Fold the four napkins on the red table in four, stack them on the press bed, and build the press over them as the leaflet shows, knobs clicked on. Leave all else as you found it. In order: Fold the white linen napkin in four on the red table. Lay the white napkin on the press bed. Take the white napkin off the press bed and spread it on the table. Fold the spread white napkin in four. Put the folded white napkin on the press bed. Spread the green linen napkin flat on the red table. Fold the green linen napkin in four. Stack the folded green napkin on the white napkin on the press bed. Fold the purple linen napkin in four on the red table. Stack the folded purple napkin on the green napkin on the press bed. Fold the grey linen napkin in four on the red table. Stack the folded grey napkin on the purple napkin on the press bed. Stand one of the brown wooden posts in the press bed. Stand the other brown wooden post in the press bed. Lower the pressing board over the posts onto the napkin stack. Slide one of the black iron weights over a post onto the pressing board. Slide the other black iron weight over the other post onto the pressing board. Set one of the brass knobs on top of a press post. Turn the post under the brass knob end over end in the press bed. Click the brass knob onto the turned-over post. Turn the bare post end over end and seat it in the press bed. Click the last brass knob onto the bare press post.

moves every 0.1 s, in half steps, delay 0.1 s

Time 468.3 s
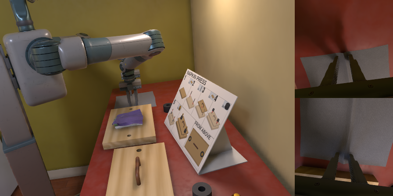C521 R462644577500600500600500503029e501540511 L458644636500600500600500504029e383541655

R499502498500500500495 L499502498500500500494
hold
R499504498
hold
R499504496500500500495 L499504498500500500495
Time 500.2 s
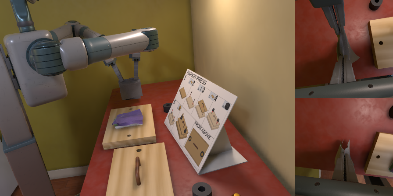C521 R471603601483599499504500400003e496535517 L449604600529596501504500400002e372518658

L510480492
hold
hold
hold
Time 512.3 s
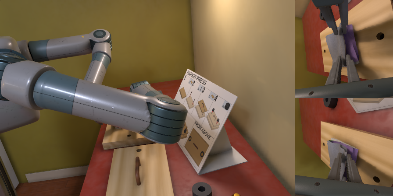C521 R472624505480571568502569428015e501567377 L450623504527569567502570428014e440533531

L498498501
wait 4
R496496501
hold
hold
R496498495 L498498494
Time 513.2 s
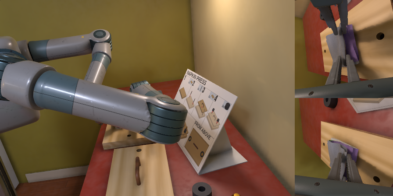C521 R472623505480571568502569428015e501567377 L450623505527568568502570428014e440533530

R496498489 L497498486
R497496478 L499496477e507498478
R497494472 L498494471
R498490471 L498492471
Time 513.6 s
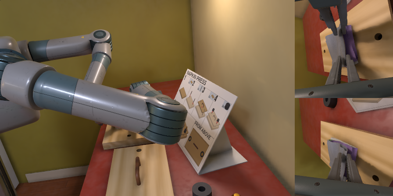C521 R472623503480571568502569428015e501566374 L450623502527568568502570428014e441533527

R497488473499500498500 L497490473498500501500
R497488480497500499500 L497490478496500501500
R499486484493500498500 L499488484494500500500
R497484486491500499500 L497484486491500499500
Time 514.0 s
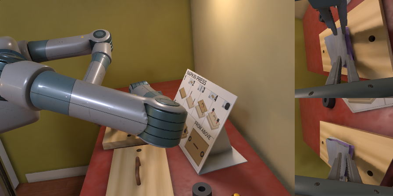C521 R472622499481571567502569428015e501564371 L450622498527569567502569428014e442533525

R497480486489500499500e511470507 L498480488489500499500
R496476489487500500500 L498474488487500500500
R497472491487500500500 L499470490487500500500
R497470492487500500500 L499468492487500500500e493464522
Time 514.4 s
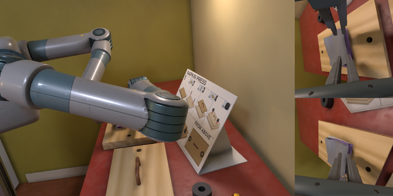C521 R472618496481575563502565424015e502560372 L450619496527573563502564424014e441530528

R496470493489500499500 L498470494489500499500e493456517
R496472495491500499500 L497474497491500499500e494450508
R495480498 L497480497e496458501
R497486499496500499500 L497486499496500499500e496470501
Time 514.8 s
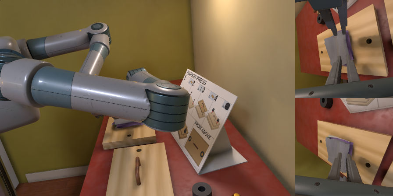C521 R472614495481579559502560420015e504556374 L450614495527577558502560420014e440523530

hold
R498496501
L496498501
hold
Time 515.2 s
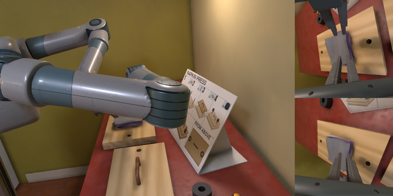C521 R472613495481580557502559419015e504555375 L450613494527578557502558419014e440521530

hold
B501502497
B502508487
B505516472
B508525458
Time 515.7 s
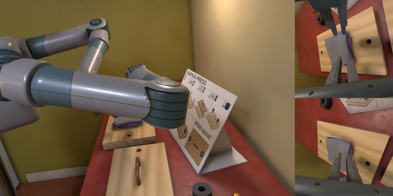C521 R473613494483580558500559419015e501555372 L451613494529578556500559419014e442521530

B511532447
B513538437
B515541430
B516543426
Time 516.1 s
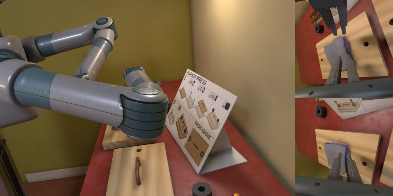C521 R477613489493580560487559420015e483555363 L455613492538578551487558420014e454521529

B516543426
B515542428
B514539434
B512534443
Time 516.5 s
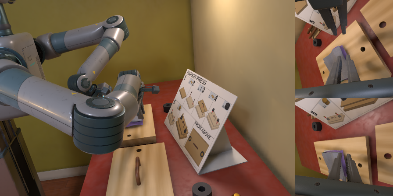C521 R481613480506580560470559425015e460555356 L461613488547578541470558425014e467521524

B509527454
B506519467
B504511481
hold
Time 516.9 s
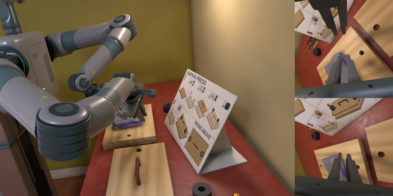C521 R483613476513580559461559429015e448555355 L463613486552578535461558429014e473521521

hold
hold
hold
hold
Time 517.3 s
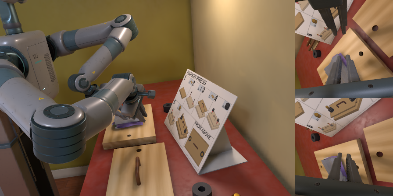C521 R483613475513580559461559429015e448555355 L463613485552578535460559429014e473521521

hold
hold
hold
R497496499497500499500 L500492513496494501500
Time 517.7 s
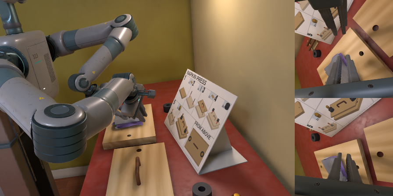C521 R483613475513580559461559429015e449555355 L464613486552578535460558429014e473521522

R495494498496500499503 L503486527491488505500
R494490494494500500500 L509476544486480507500
R495488491491500499504 L512472553482474508503
R494488487489498499500 L514468559481470511500
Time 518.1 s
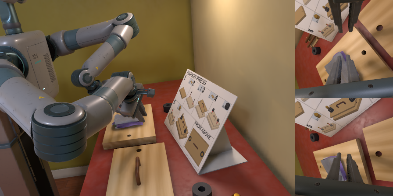C521 R482612474514581557461557428019e449554355 L465610491547582534465552422017e475518532

R493488486489498499500 L516470560479466512500
R492488484489498499500 L516470560479466512500
R494488483489500499503 L518472559479466512500
R492488484487500500500 L520474559479468512500
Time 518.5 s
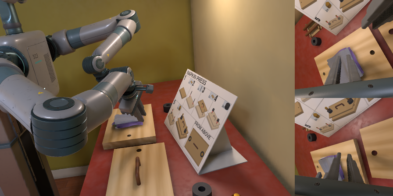C521 R482610471513585552462552424022e450551355 L468606500534588531478540411017e476516552

R492488484487500500500 L520474559479468512500
R493488486487498500500 L521476556479468512500
R494488483489498499503 L521478556479468512503
R493488481489500499500 L525482553479468512500
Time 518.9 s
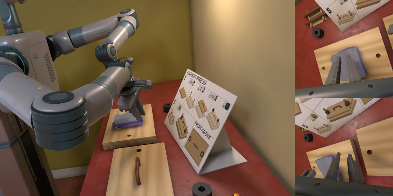C521 R481609468513588546462547420025e451548356 L472602510523594525493527404020e473515572

R493488481489500499500 L525484553481468511500
R493488481489500499500 L526484550481466511500
R493490481487498500503 L526486550478466510500e463506595
R493490481487498500500 L528488550478466510500
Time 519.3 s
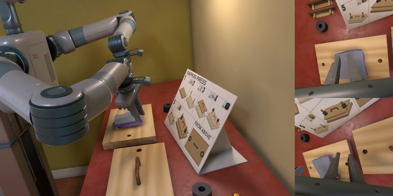C521 R480607465513590541462542418028e451545355 L476599518512598517510516402020e468516589

R493490481489498499500 L527490548478468510500
R493490479489500499500 L529490547479468512500
R493490479489500499503 L530492545479468512503
R495490479489500499500 L532494544481466511500
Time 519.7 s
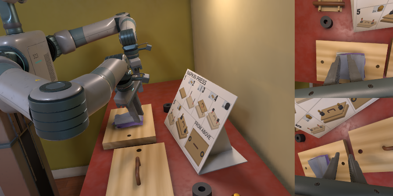C521 R479606461513593535463537415031e451543355 L481598526504600506528505404023e461518603

R493490479489500499503 L532498544482466510500
R492490477488500502500 L533500546485466512500
R492490477489500504500 L535502545485464512500
R492488477491500503500 L537502546487464511500
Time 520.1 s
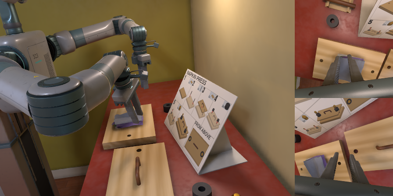C521 R478604458513595529462532413034e452540355 L487598533496600497546499411023e455522613

R493490475491500503504 L539504546487464511503
R492490475491500503500 L538506544487464511500
R493490475491500505503 L541508545487464511500
R493490475491500505500 L543510544487464511500
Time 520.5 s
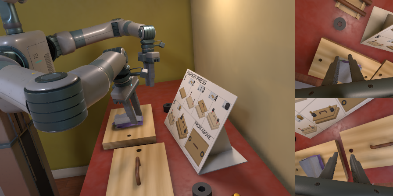C521 R478603454511596524462526411041e451538355 L494599540491599488564496423026e451526618

R493490473491500505500e500478500 L545512544487462511503
R493490473491500503500e499480498 L546512541487462511500e491516511
R492490471491500503504 L547512539487462511500
R492490471491500503500 L548512536487464511500
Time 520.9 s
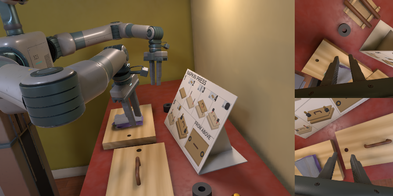C521 R477601449508598519461521410045e451535354 L502601547488597478579495439029e448529621

R491494469491500503503 L548518534489464510503
R491494469491500503500 L551518531489464510500
R491494469491500503500 L553518530487464511500
R491496469489500504500 L552520527487464511500
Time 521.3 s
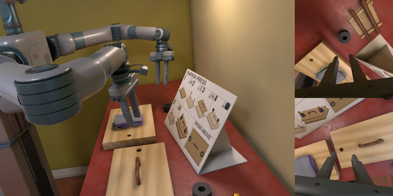C521 R476600444506599514461515409048e450533353 L510604553487594468590498457032e448532622

R491496467489500504505 L553520524487464511500
R490498465489500504500 L553526520484464508500
R491498463490500501503 L557534518482464504503
R491498461487500500500 L558546514480464503500
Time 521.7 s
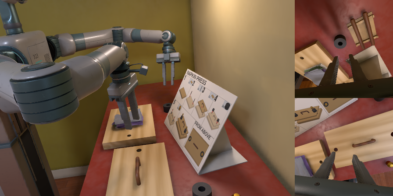C521 R475600438504600508461509408056e448532352 L520609557490590457597500476035e449538621

R491498461487500500503 L560554513479466501500
R491498461487500500500 L556560510479468501500e514554478
R491500463489500499500 L554558509481472500500e513550476
R491498469491500499500 L544550506485476501500e513540476
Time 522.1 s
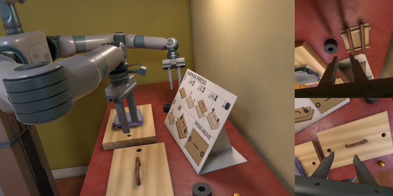C521 R474600432505600501461503408059e447531350 L530618559497584446600500494035e450546618

R492500475493500498500 L533538503487482500500
R495498485496500499500 L520520502494488500500
hold
hold
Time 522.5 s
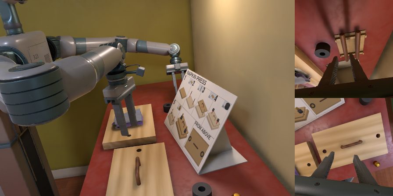C521 R473600429505600498461500408059e446531349 L534623559501581441600500503035e451550616

hold
L498498501
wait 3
R497498499 L497498499
hold
hold
L499508498
L501518496
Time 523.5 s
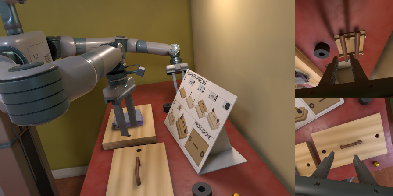C521 R473600429505600498461500408059e445531349 L534624559502581442600500503035e451550616

L502534493497500499500
L502544493
L500550494
L500552494
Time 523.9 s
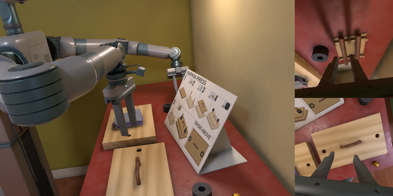C521 R473600429505600498461500408059e445531349 L535630558502580441600500503035e452555614

L498550494
L496546495
L497536497
L497528499
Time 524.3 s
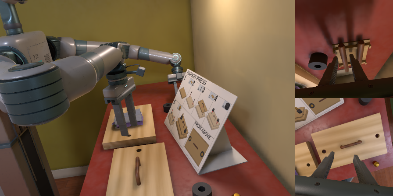C521 R473600429505600498461500408059e445531349 L535639557502580441600500503035e453560611

hold
L497506499
hold
hold
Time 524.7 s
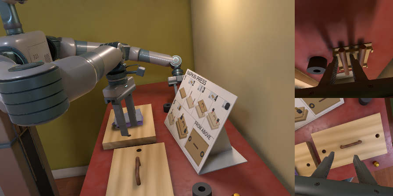C521 R473600429505600498461500408059e445531349 L535641557502581441600500503035e453561611

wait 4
L497496499
hold
hold
L497498499500500500465
hold
hold
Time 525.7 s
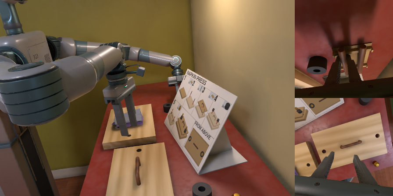C521 R473600429505600498461500408059e445531349 L535641557502581441600500503016e453561611

hold
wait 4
L498480501
L498458501
L498430505e501458515
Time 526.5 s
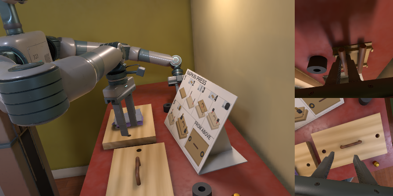C521 R473600429505600498461500408059e445531349 L535638557502581441600500503016e453560611

R497498499 L494410508502502499500
L486398513506508500500
L474394515510516499500
L462396517513522500500
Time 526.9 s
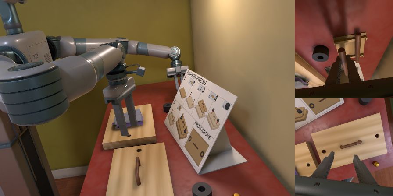C521 R473600429505600498461500408059e445531349 L534623559500582443600499500016e452550616

L453404518515524499500
L450418513516528499500
L453436510515530495500
L456448502514534493500e498458505
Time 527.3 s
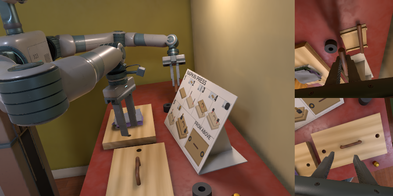C521 R473600429505600498461500408059e445531349 L526609561494587451599498485016e449540620

L460458501516534490500
L463460496516536490500
L464464493515536488500
L465466491515536488500
